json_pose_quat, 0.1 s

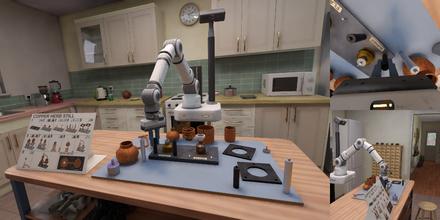R 658 -93 88, 0 0 -100, 77 -64 0, 18. Base. Camera 1360 196 402, -93 -30 -20, -29 95 -7
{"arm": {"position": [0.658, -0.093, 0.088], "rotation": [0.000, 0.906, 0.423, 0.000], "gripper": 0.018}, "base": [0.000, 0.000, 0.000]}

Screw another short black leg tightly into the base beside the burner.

{"arm": {"position": [0.657, -0.092, 0.089], "rotation": [0.000, 0.985, 0.173, 0.000], "gripper": 0.008}}
